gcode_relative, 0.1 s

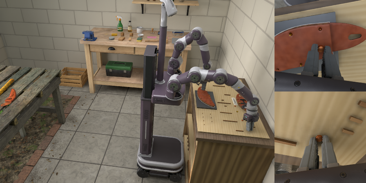R 605 -322 27, 10 -16 -98, 87 50 1, 13. L 321 111 76, 1 0 -100, 34 94 1, 13. Base. Camera -7 -1654 1097, -12 84 -53, 99 15 1

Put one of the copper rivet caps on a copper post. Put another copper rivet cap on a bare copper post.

T1 G91 G1 X0.0 Y0.0 Z0.0 A0.0 B0.0 C0.0 S0.0
T2 G91 G1 X-6.7 Y0.9 Z0.1 A0.0 B0.0 C0.0 S0.0
